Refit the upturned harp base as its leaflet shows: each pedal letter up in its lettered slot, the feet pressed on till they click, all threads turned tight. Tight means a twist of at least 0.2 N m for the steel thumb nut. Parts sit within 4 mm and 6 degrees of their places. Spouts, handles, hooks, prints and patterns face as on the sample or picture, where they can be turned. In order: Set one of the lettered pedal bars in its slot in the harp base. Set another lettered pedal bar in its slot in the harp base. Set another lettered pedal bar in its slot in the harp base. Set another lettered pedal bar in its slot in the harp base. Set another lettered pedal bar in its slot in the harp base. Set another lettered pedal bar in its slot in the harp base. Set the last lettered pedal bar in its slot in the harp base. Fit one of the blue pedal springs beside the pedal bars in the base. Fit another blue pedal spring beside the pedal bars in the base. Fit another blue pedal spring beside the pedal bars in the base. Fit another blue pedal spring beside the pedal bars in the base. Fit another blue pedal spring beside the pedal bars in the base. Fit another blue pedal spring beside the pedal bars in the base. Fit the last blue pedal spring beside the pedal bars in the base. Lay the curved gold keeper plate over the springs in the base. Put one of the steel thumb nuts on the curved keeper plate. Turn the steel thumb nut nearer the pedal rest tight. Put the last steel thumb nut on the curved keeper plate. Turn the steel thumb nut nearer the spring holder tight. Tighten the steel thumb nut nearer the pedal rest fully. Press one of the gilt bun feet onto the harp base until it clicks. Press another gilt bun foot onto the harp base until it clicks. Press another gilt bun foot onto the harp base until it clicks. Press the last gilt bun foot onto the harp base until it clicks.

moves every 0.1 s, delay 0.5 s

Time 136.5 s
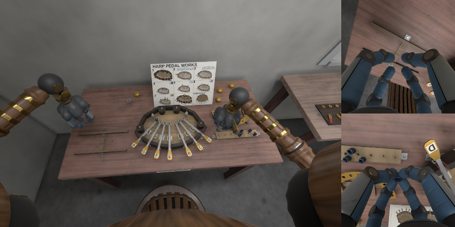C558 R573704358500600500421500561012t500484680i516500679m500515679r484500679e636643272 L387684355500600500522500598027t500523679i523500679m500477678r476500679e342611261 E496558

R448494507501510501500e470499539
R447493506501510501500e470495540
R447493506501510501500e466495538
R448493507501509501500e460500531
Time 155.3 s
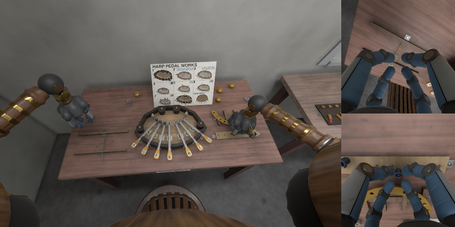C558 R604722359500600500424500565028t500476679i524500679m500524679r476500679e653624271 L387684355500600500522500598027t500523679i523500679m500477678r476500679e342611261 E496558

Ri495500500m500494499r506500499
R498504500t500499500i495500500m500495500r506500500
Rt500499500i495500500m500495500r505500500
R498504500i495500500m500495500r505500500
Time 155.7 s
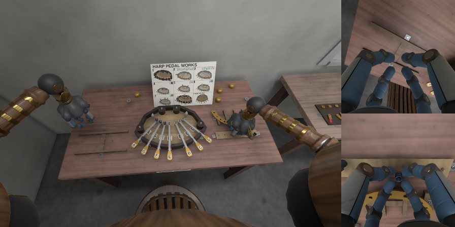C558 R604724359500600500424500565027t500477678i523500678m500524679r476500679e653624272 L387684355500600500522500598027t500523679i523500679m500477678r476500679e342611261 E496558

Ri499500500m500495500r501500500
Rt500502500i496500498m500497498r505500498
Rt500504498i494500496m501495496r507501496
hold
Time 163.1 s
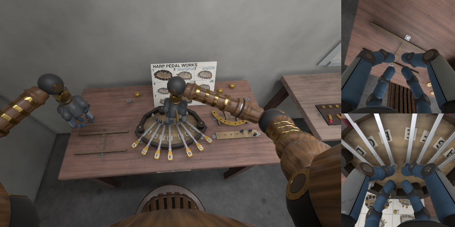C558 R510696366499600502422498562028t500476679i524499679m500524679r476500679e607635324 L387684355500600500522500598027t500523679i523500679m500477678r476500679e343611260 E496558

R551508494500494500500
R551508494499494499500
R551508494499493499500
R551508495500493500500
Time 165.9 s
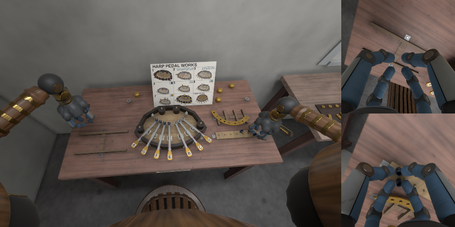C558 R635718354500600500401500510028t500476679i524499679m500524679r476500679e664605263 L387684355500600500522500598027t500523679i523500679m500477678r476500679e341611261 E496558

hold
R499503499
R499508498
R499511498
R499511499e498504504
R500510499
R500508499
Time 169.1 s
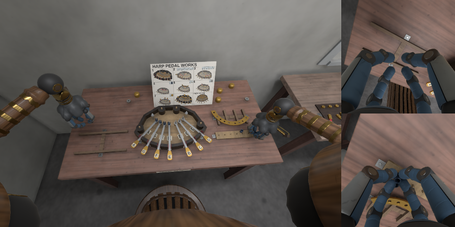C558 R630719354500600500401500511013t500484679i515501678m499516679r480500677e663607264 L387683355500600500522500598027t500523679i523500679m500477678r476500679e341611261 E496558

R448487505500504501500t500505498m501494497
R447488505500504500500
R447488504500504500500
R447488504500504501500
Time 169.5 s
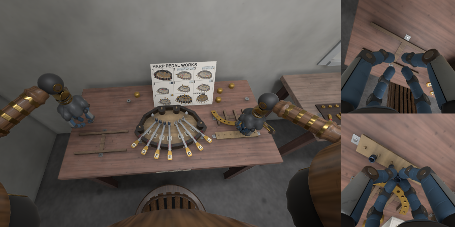C558 R609712357500600500401500516013t500484679i515500678m500516679r481500677e661610272 L387684355500600500522500598027t500523679i523500679m500477678r476500679e342611261 E496558

R448488504500504501500
R448487505500504500500
R448487505500504500500
R448488505500504500500t500505497i498500499r502499499
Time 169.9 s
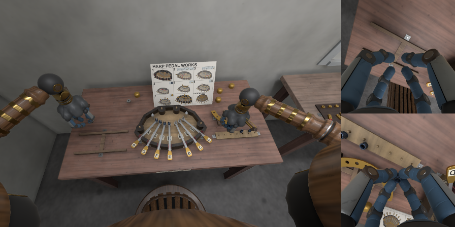C558 R586707359500600500402500522013t500484679i515500678m500516679r481500677e655615284 L387684355500600500522500598027t500523679i523500679m500477678r476500679e342611261 E496558

R448488504500504500500e467509535
R448488504500503501500e465507535
R448488505501503501500e463507533
R448491505501504500500e460508531
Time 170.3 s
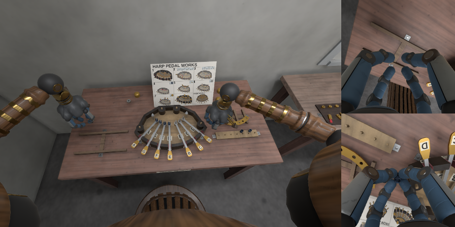C558 R562702361500600500404500528013t500484679i515500678m500516679r481500677e645621298 L387684355500600500522500598027t500523679i523500679m500477678r476500679e342611261 E496558

R448494504500504500500e458508529
R452503503500504501500e459509523
R459512504501504501500
R476517502
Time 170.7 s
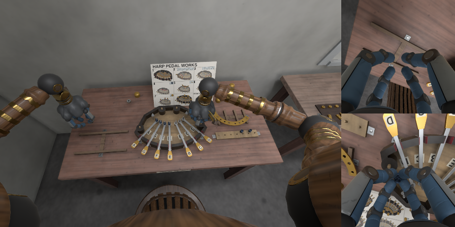C558 R539696364500600500406500534013t500484679i515500678m500516679r481500677e630625313 L387684355500600500522500598027t500523679i523500679m500477678r476500679e342611261 E496558

R492518500501501501500
R500511500
R502503499
hold
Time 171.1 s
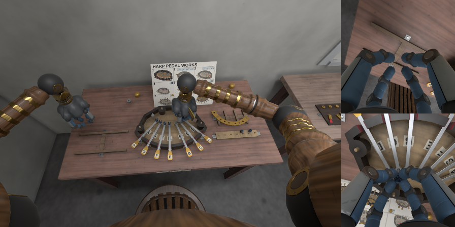C558 R517695366500600499408501539013t500484679i515500678m500516679r481500677e613629325 L387684355500600500522500598027t500523679i523500679m500477678r476500679e342611260 E496558

hold
hold
hold
R502499499
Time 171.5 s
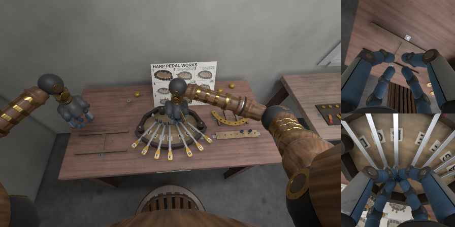C558 R510702367500600500409500542013t500484679i515500678m500516679r481500677e606632326 L387684355500600500522500598027t500523679i523500679m500477678r476500679e342611260 E496558

R503499499
hold
hold
hold
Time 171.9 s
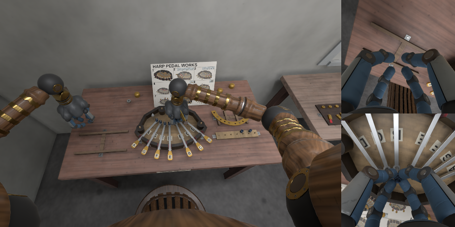C558 R510702367500600500409500542013t500484679i515500678m500516679r481500677e606632326 L387684355500600500522500598027t500523679i523500679m500477678r476500679e342611260 E496558

R501502501
R501504502
R501504501
R501505500
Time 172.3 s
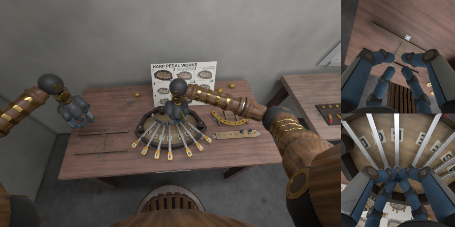C558 R510702367500600500409500542013t500484679i515500678m500516679r481500677e607632326 L387684355500600500522500598027t500523679i523500679m500477678r476500679e342611260 E496558

R501506499
R501507499
R501510499
R501513499
R502514499
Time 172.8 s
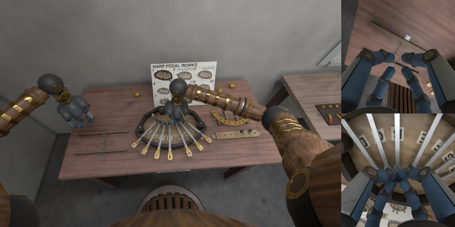C558 R510703368500600500409500542013t500484679i515500678m500516679r481500677e606633326 L387684355500600500522500598027t500523679i523500679m500477678r476500679e342611260 E496558

R502512499
R501506499
hold
hold
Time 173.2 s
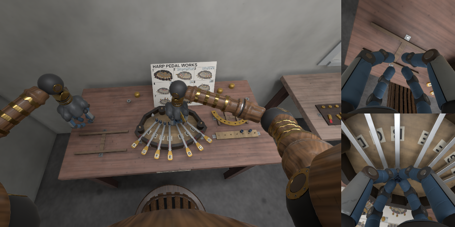C558 R510707368500600500409500541013t500484679i515500678m500516679r481500677e606634325 L387684355500600500522500598027t500523679i523500679m500477678r476500679e342611260 E496558

R501500499t500504498m500495497
Rt500501499i499500500m500498499r501500500
Rt500499500i501500500m500501500r499500500
Rt500499500i502500500r498500500
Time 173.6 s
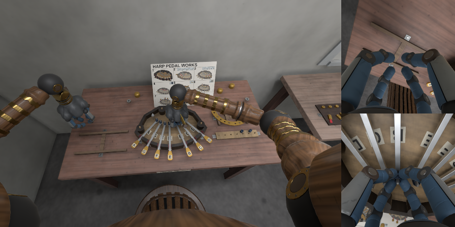C558 R510712368500600500409500542013t500484679i515500678m500516679r481500677e605636323 L387684355500600500522500598027t500523679i523500679m500477678r476500679e342611260 E496558

Rt500498500i502500500m500502500r497500500
Rt500497500i503500500m500503500r497500500
Rr498500500
Rt500497500i503500500m500504500r499500501
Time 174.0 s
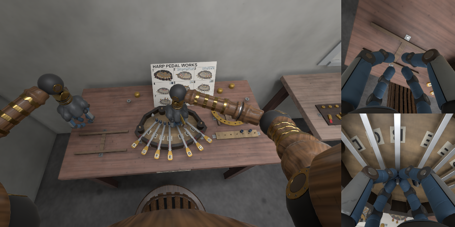C558 R510712368500600500409500542014t500483679i516500678m500517679r481500677e605636323 L387684355500600500522500598027t500523679i523500679m500477678r476500679e342611260 E496558

R501498499t500497500i504500501m500504500r497500502
R501491499t500496500i505500501m500504500e500495505
R502482499r499500501e502492507
R508471499500501500500e507490505
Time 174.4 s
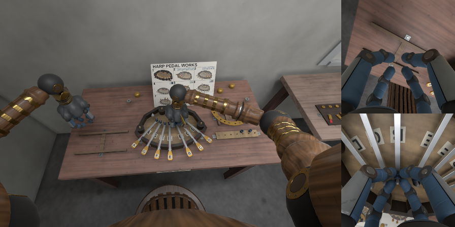C558 R510712368500600500409500542019t500480679i518500678m500519679r478500677e605636323 L387684355500600500522500598027t500523679i523500679m500477678r476500679e342611260 E496558

R517465498500503500500e514489501
R532470496500504500500e525490492
R545481495499505500500e533493483
R552493495499505500500e536495476
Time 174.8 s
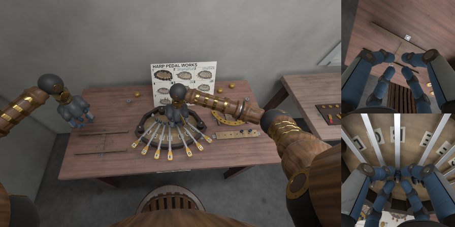C558 R510709368500600500409500542027t500476679i523500679m500523679r476500678e606635324 L387684355500600500522500598027t500523679i523500679m500477678r476500679e342611260 E496558

R553502495499504500500e535497472
R553507495499504500500e533497470
R553510495500504499500e531496470
R552511495500503499500
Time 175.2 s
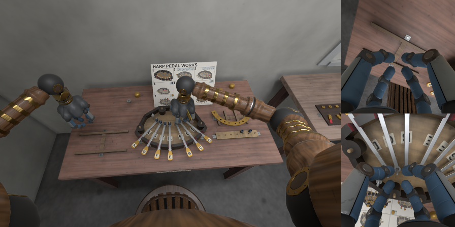C558 R520697367500600501411499546029t500475679i524500679m500524679r476500679e613631323 L387684355500600500522500598027t500523679i523500679m500477678r476500679e342611260 E496558

R551511495500503500500
R552511495499504500500
R552511495499504499500
R552510495500504499500
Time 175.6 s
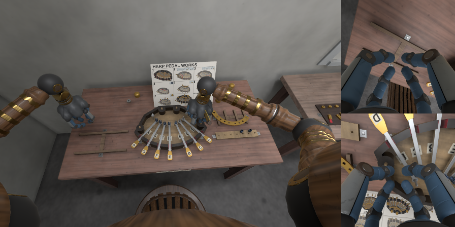C558 R543698365499600500414499552029t500475679i524500679m500524679r476500679e629629310 L387684355500600500522500598027t500523679i523500679m500477678r476500679e342611260 E496558

R552510495500504500500e520490472
R551511495500504500500
R551511495500503499500
R551511495500503499500
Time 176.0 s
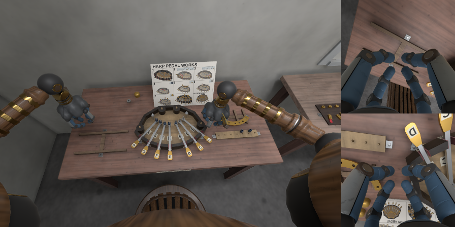C558 R565703363499600500417500556029t500475679i524500679m500524679r476500679e642627295 L387684355500600500522500598027t500523679i523500679m500477678r476500679e342611261 E496558

R551511495500503500500
R548512495500503500500
R543512496500503500500
R529513497
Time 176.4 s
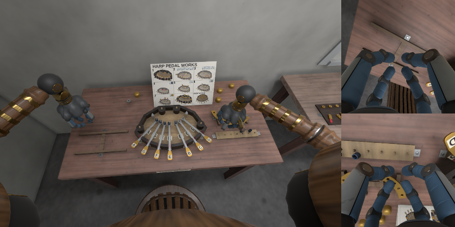C558 R588708362499600500420500561029t500475679i524500679m500524679r476500679e650623281 L387684355500600500522500598027t500523679i523500679m500477678r476500679e342611261 E496558

R515512498500501499500
R505507499
hold
hold
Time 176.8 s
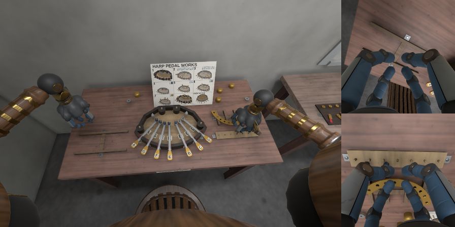C558 R609713360499600500423500564029t500475679i524500679m500524679r476500679e655621270 L387684355500600500522500598027t500523679i523500679m500477678r476500679e342611261 E496558

hold
hold
hold
hold
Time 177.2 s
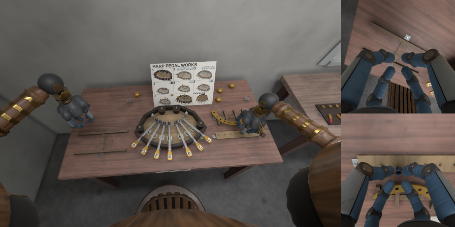C558 R615718360500600499424500565029t500475679i524500679m500524679r476500679e656621267 L387684355500600500522500598027t500523679i523500679m500477678r476500679e341611261 E496558

R499500499
hold
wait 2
R500503499
R500508499501501500500
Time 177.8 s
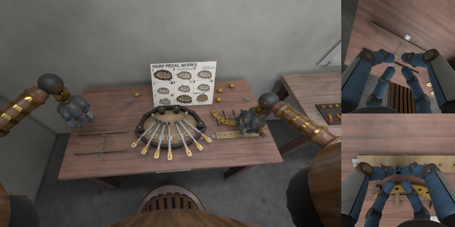C558 R615718360500600500424500565029t500475679i524500679m500524679r476500679e656621267 L387684355500600500522500598027t500523679i523500679m500477678r476500679e342611261 E496558

R499511499
R500511499
R500510500
R500509500
hold
